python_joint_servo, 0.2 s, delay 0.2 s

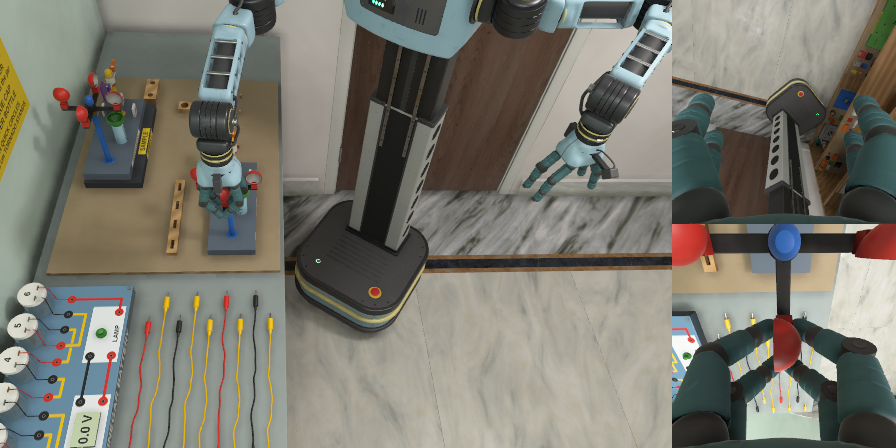R joints 81 4 -90 32 -91 78 82, 633 -97 235, 4 6 -100, -58 82 3, 8, tips 18 -12 130, 19 12 131, -19 4 131, -19 -7 130. L joints 74 124 -79 131 -85 82 -33, 251 470 324, 0 0 -100, 77 -64 0, 112, tips 19 66 131, 19 -66 131, -19 -66 131, -19 66 131. Torso joints 903. Base. Camera 1180 408 1139, -56 -26 -79, -51 85 8
right.servo_j([1.419, 0.074, -1.578, 0.555, -1.597, 1.362, 1.437])
right.gripper.move(0.008)
right.move_thumb(0.018, -0.012, 0.130)
right.move_index(0.019, 0.012, 0.131)
right.move_middle(-0.019, 0.004, 0.131)
right.move_ring(-0.019, -0.007, 0.130)
left.servo_j([1.295, 2.167, -1.381, 2.282, -1.476, 1.439, -0.576])
left.gripper.move(0.112)
left.move_thumb(0.019, 0.066, 0.131)
left.move_index(0.019, -0.066, 0.131)
left.move_middle(-0.019, -0.066, 0.131)
left.move_ring(-0.019, 0.066, 0.131)
torso.move(0.903)
base.move(0.000, 0.000, 0.000)

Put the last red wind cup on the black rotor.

right.servo_j([1.412, 0.067, -1.579, 0.540, -1.598, 1.355, 1.430])
right.gripper.move(0.000)
right.move_thumb(0.018, 0.000, 0.125)
right.move_index(0.019, -0.009, 0.120)
right.move_middle(-0.019, -0.018, 0.117)
right.move_ring(-0.019, 0.013, 0.118)
